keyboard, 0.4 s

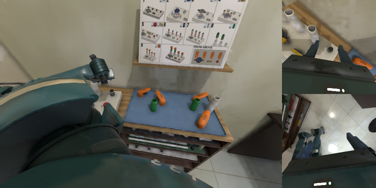R 427 272 -194, 0 100 0, 65 0 -76, 110. L -221 329 505, -27 70 67, 93 0 37, 62. Base. Head 49 41. Camera 529, 0 66 75, 100 0 0

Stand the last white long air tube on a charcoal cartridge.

L> d97 f7 s12 e7
